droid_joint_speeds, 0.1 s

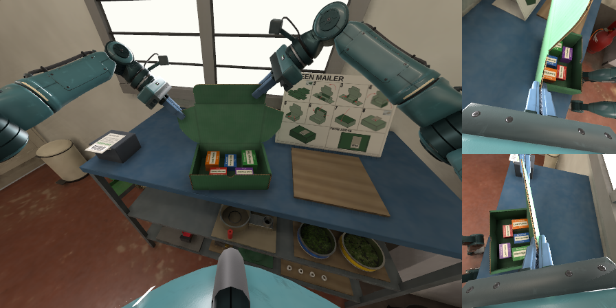R joints 93 31 -66 74 104 -78 -52, 585 -77 1087, 23 64 -74, 96 -1 30, 2. L joints 97 35 -85 57 126 -84 -66, 595 163 1012, 0 -64 -77, -100 0 0, 2. Torso joints 310. Base. Head 0 40. Camera 114 0 1248, 77 0 -64, 0 -100 0

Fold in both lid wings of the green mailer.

[-0.39, 0.58, 0.01, 1.27, -0.94, 1.03, 0.09, 1.00, -0.06, 0.02, -0.01, 0.05, -0.01, 0.07, -0.03, 1.00, 0.039, 0.000, 0.000, 0.00, 0.00, 0.00]
